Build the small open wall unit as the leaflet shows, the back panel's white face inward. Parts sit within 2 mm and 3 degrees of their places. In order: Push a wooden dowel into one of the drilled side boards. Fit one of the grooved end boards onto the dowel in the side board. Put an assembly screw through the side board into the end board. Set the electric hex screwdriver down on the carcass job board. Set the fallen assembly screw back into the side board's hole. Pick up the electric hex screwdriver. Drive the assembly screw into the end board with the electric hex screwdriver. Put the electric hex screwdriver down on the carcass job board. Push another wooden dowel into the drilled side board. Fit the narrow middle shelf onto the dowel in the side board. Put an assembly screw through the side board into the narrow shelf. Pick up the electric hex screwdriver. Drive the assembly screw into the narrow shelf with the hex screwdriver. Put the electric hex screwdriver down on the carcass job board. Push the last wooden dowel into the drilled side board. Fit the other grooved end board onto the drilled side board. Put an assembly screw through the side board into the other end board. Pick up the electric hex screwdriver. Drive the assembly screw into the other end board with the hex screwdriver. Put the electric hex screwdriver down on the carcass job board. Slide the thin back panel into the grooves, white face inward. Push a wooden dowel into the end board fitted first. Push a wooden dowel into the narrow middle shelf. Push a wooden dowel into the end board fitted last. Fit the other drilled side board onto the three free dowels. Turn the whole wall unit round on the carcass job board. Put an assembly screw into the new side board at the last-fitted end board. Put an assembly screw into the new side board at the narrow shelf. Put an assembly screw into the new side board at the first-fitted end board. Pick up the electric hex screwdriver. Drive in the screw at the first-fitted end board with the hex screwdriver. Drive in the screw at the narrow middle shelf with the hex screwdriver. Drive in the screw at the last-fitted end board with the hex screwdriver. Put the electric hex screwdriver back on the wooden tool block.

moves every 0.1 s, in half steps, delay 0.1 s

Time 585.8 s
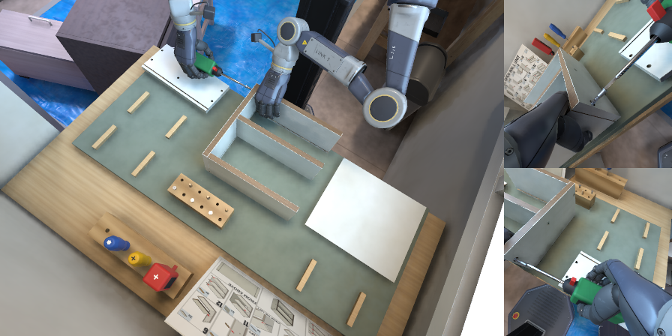C570 R476684399548586518456542421037t513520624i521571625m504571625r487571622l471571609e436621486 L523695371516598491557498582010t505469623i520444625m505444625r487445621l471445610e583644343

R508500493
Ll502503499
R507500495499500497500
hold
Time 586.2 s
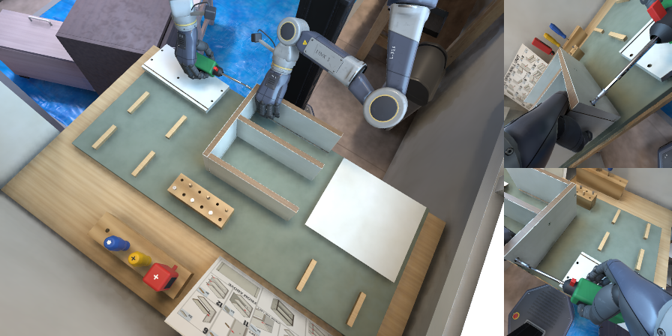C570 R476684399548586518456541420037t513520624i520571625m504571625r487571622l471571609e436621486 L523695370516598491557498582010t504469623i520444625m505444625r487445621l471445610e584644343

hold
Rt505530491
hold
hold
R506500497
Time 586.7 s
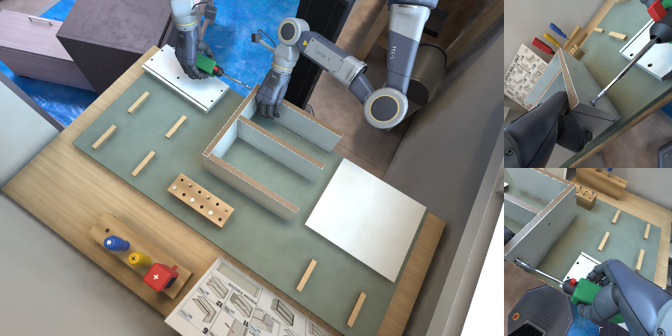C570 R476684399548586518456541420037t513519624i520571625m504571625r487571622l471571609e436621486 L523696370516598491557498582010t504469623i520444625m505444625r487445621l472445610e584644343

R509500496 Ll500502499
R507500495501502498500
R507500495t506530491
R509500496
